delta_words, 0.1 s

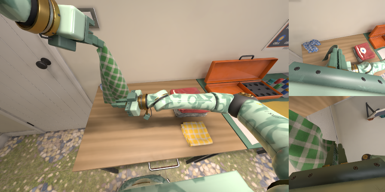R -133 350 269, -96 25 13, -13 -1 -99, 8. L -139 108 311, 28 61 74, 93 0 -36, 2. Base. Head -8 48. Camera 1346, 0 74 67, 100 0 0

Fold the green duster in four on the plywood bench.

R up 1 tipaway 0 close 8 L right 0 close 2
